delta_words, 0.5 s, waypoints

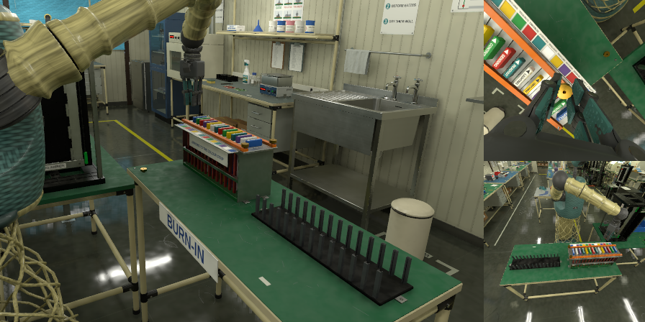R -179 244 1444, 0 100 -1, -89 1 45, 21. Base. Camera 538, 1 32 95, 100 -4 0

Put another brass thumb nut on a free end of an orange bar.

R left 50 down 16 away 103 tipaway 1 ccw 20 close 21 B500500500
